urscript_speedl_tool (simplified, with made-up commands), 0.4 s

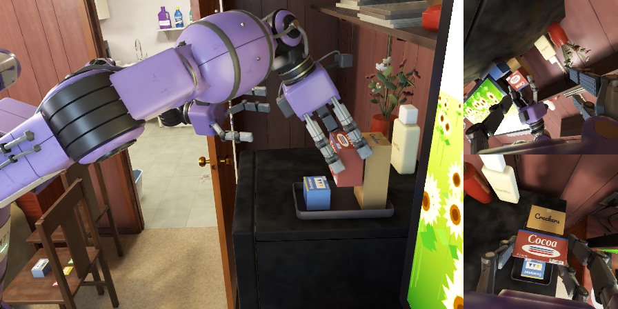R 192 289 635, 50 87 -4, -6 0 -100, 90. L 39 278 815, 92 3 -40, 38 -41 83, 116. Camera 1565, -4 41 91, 100 9 0

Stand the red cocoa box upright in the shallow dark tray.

right: speedl(in_tool([-0.007, -0.001, 0.013, 0.00, 0.00, 0.00]), a=5)
right: rq_move(80)
left: speedl(in_tool([0.000, 0.000, 0.000, 0.00, 0.00, 0.00]), a=5)
left: rq_move(23)
